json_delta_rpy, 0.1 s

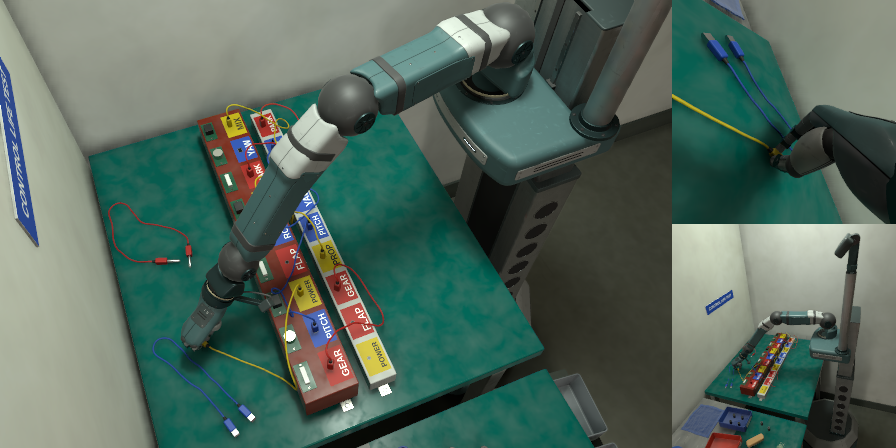R 744 148 16, 10 -18 -98, 89 46 1, 0, tips 15 37 124, 17 58 127, 7 43 69. Base. Camera 689 729 1226, -21 -51 -83, -92 38 0

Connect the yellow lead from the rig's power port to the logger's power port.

{"arm": {"position": {"x": 0.2, "y": -0.1, "z": 5.9}, "middle": {"middle_x": 0.0, "middle_y": 0.0, "middle_z": -1.4}}}
